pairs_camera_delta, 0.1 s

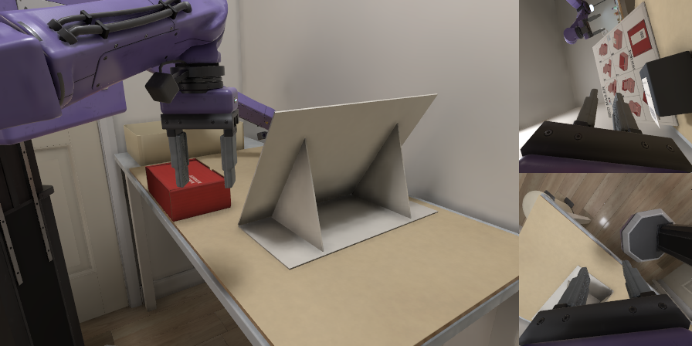R -77 5 488, 2 95 31, -99 -1 12, 58. L 98 -130 980, 7 17 -98, 52 84 18, 29. Base. Camera 1112, -2 -95 -31

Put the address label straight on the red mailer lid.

R: position x=+0 y=+0 z=+0 | L: position x=+43 y=+28 z=+20 rotation rx=+0.7 ry=-15.5 rz=+11.7 | base forward=+0 left=+0 turn_left=+0.0
